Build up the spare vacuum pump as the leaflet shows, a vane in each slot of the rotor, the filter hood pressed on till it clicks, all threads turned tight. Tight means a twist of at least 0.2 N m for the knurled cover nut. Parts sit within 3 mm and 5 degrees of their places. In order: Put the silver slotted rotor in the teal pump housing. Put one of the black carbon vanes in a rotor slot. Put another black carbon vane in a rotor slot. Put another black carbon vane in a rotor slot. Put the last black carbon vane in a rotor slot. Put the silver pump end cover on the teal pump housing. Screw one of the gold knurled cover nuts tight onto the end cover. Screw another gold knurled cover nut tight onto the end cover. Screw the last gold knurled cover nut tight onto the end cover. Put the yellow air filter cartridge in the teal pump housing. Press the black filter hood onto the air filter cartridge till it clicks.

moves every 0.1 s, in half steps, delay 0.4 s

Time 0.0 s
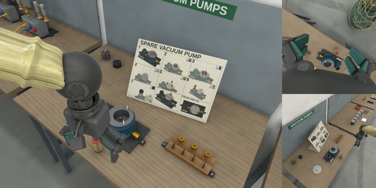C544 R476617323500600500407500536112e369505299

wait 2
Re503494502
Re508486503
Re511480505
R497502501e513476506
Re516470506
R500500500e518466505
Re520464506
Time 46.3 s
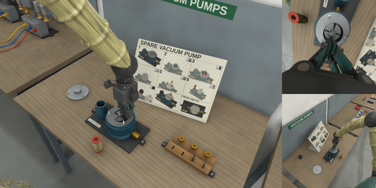C544 R490657387500600500561500580003e436502341

R499510502
R498510499
R498510499
R500510500
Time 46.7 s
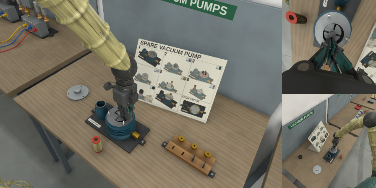C544 R490660387500600500561500580003e437503343

R500510500
R500510500
R499510502
R499510502
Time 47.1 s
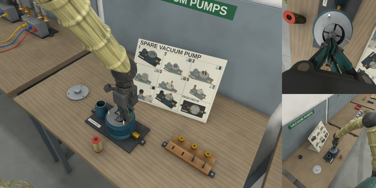C544 R490662387500600500561500580003e438504344

R498510499
R498510499
R500508500
R500500500
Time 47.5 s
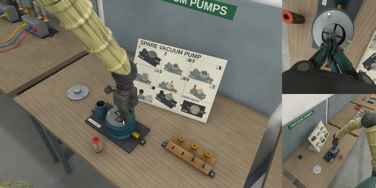C544 R490664387500600500561500580003e439505345

hold
hold
hold
hold
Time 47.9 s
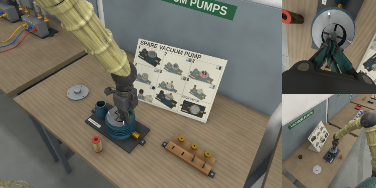C544 R490666387500600500561500580003e440506346

hold
R498500499500500500510
R497500501500500500505
R499500502
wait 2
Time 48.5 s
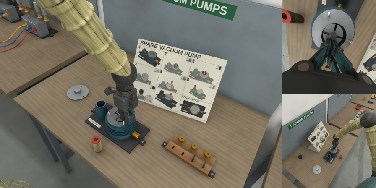C544 R490666387500600500561500580003e440506346

hold
hold
hold
R500488500
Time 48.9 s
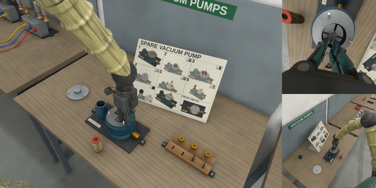C544 R490665387500600500561500580014e440506346

R500474500
R504456498500494500500
R512448493500484500505
R532456485500474500500
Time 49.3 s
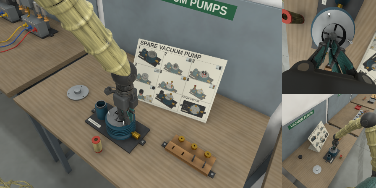C544 R490665387500600500561500580011e440506346

R552470480500466500500
R563484475500462500500
R564492473500460500500e552516441
R562496472499460502500
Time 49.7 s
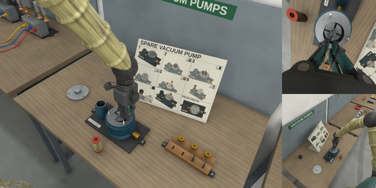C544 R491659387500600500558500582011e437502341

R564496473500462500500
R564500473500462500500
R563504475500462500500
R563506475500462500500
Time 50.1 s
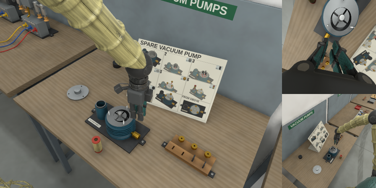C544 R502653382500600500535500594016e446503329

R561506474499462497500e545532451
R561506474499460497500e545534451
R561508474500460500500
R561512474500462500500
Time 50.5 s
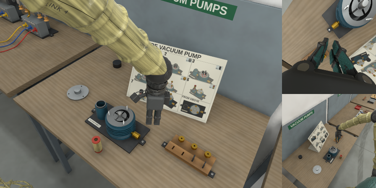C544 R518653375499600500502500600016e457509317

R560514475500462500500
R560516475500462500500
R560518475501462498500
R559522477501462498500
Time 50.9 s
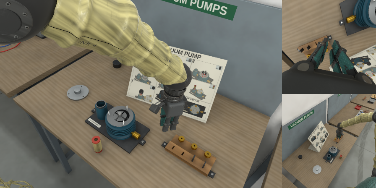C544 R530654370500600500476500597016e467517306

R556526478500462500500e538554468
R552532480500462500500e536556471
R548540479501462498500e533554479
R534542485499474497500e527544489
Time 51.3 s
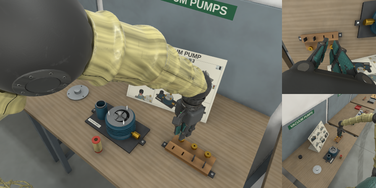C544 R546659363499600500446500584016e476527298

R520540492499486497500e521534497
R508528498e512520503
R503516499500498500500e507510504
R497506501
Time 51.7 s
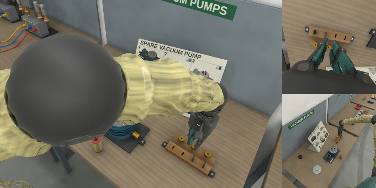C544 R558666358499600500424499565016e484539292

R497502501
hold
hold
hold
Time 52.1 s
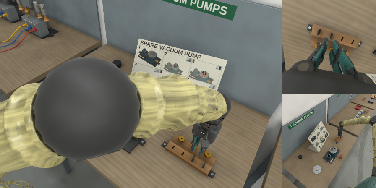C544 R561673357500600500420500560016e488544293

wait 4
R499510502501504498500
R501520503501506498500
R501522503
R499518502
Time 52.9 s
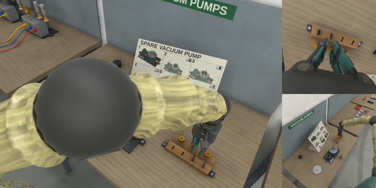C544 R561673357500600500420500560016e488544293

R497510501
hold
hold
R497498501500500500484
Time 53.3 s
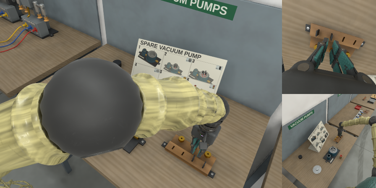C544 R561677357500600500421500562016e489546294

hold
hold
hold
hold
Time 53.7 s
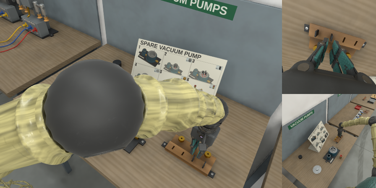C544 R561678357500600500421500562016e489547295

hold
R500482500
R499464502
R493444503
R487432505e480468487
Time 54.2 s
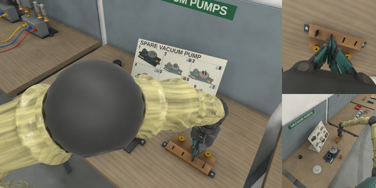C544 R561678357500600500421500562003e489547295

R471422519e472456488
R450422531e465446498
R429432544e462442510
R418448551499498502500e464448517
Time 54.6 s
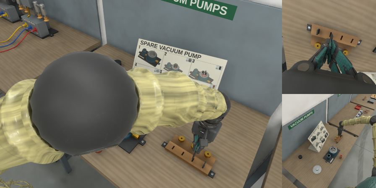C544 R560672358500600500421500562003e487543293

R413460554e465452523
R412470556e468458526
R412478556e467462531
R410482558e468464534
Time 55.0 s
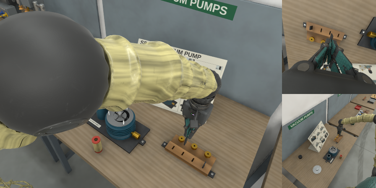C544 R548655365501600500421500562003e480532292

R409486559500498500500e468468536
R409490559e470470540
R409496557e471472543
R409500557e471476546
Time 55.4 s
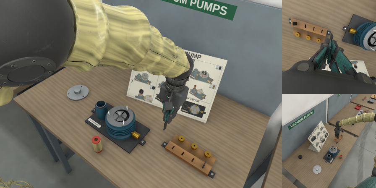C544 R530649377500600500421500561003e472521298

R410506558
R414512556499498502500
R431520545
R450526531
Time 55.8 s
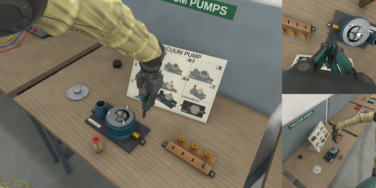C544 R512647389501600500420501560003e464514308

R472524517
R488518507502500501500
R496510502
hold
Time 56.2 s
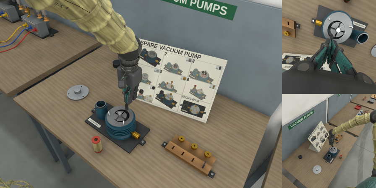C544 R494649400501600499420501560003e458510320

R500502500
hold
hold
hold
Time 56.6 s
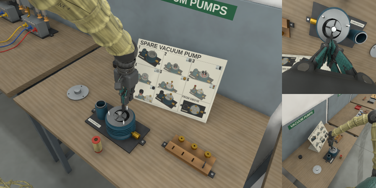C544 R490653403500600500420500560003e458511324

hold
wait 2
R498500499
R496502499500502500500
R496504499500504500500
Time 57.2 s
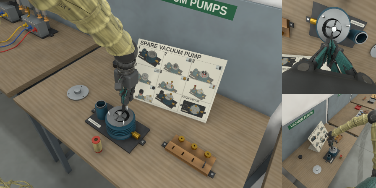C544 R491654403500600500420500560003e458511324

R497508501e504504501
R498510499
R500510500
R500510500
R497510501
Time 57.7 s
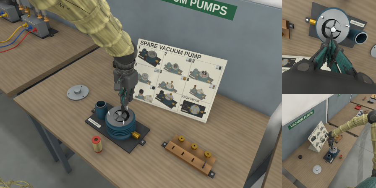C544 R490654403500600500421500561003e457511325

R497510501
R498512499
R498512499
R498510499
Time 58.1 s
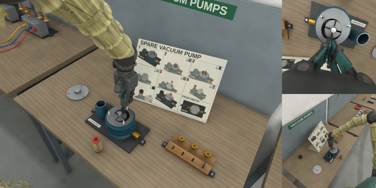C544 R490657402500600500421500561003e459512325

R500510500
R500510500
R499510502
R499510502
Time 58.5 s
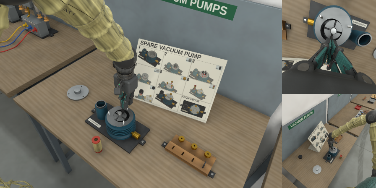C544 R490660402500600500421500561003e459513327

R498510499
R498510499
R500510500
R499510502
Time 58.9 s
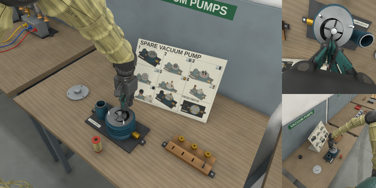C544 R490662402500600500421500561003e460514328

R499510502
R498510499
R498506499
R500500500
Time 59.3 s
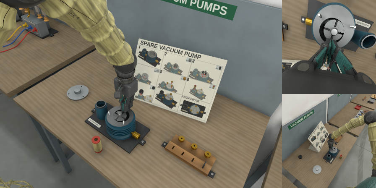C544 R490664402500600500421500561003e460515330

hold
hold
hold
hold
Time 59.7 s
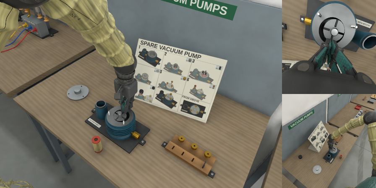C544 R490665402500600500421500561003e461516330

hold
R497500501500500500510
R497500501500500500505
hold
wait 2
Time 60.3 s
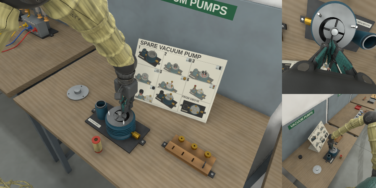C544 R490665402500600500421500561003e461516330

hold
hold
R500498500
R500488500
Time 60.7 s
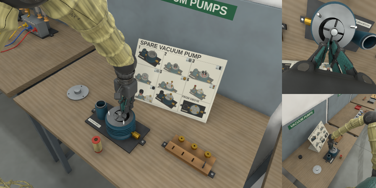C544 R490665402500600500421500561010e461516330

R500474500
R504456498
R514446490500500500505
R542450470
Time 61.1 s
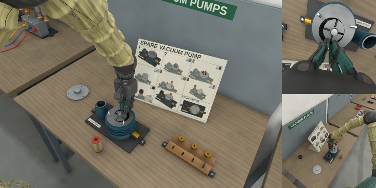C544 R490665402500600500421500561011e460516330

R570462450e521502432
R588478441e531514429
R592490439e533522437
R592498439e534526443
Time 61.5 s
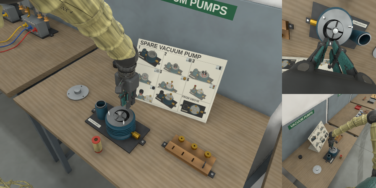C544 R492655401500600500421500561016e459512325

R592500439
R593504437501498498500
R591508436
R590512438e532536459
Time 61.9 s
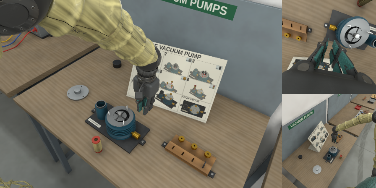C544 R511651388499600500421499561016e464515310

R591514441498500499500e535540463
R591518441e534544467
R589522439e532546471
R588530441e533550476
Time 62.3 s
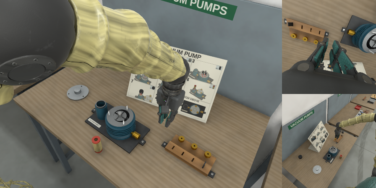C544 R532653374499600501420499560016e472521299

R584536443e534552482
R573544453e532552488
R556550463499498497500
R536548476
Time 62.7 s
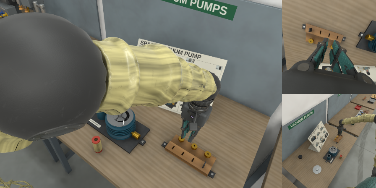C544 R552657360499600500420499560016e479531291

R518538488
R507526497
R499512502
R496504502
